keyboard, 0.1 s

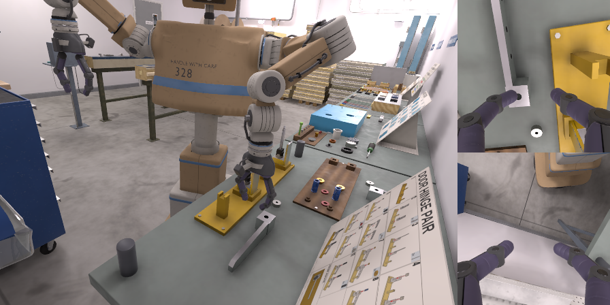R -429 164 715, 0 100 0, 95 0 -32, 50, tips 0 -33 146, 0 33 147. L 100 394 549, 2 100 1, -76 1 65, 41, tips 0 29 146, 0 -28 147. Base. Camera 1311, 3 42 91, 100 -8 0

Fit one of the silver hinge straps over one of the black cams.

L> d6 f2 s12
